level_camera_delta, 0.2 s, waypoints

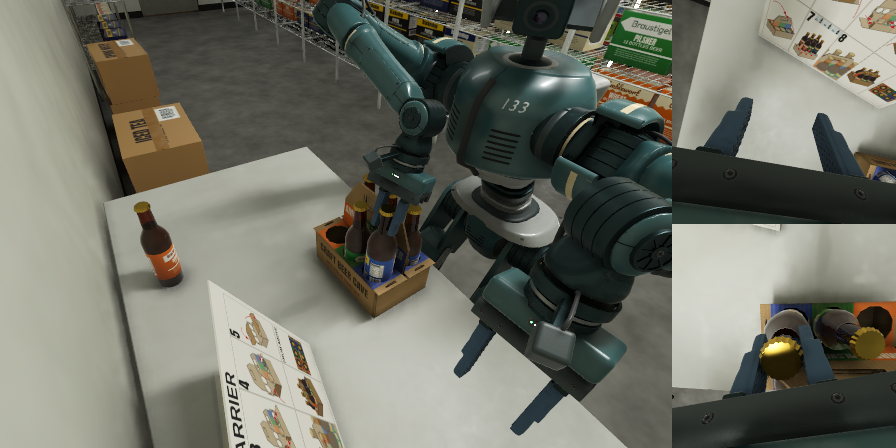R 99 473 550, -23 95 -19, -72 -3 69, 30. L 167 386 183, -26 95 -17, -60 -2 80, 61. Base. Camera 1507, 1 65 76, 100 -1 0

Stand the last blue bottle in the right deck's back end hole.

R498526506501500500490 L501500500500500500501 B500500500
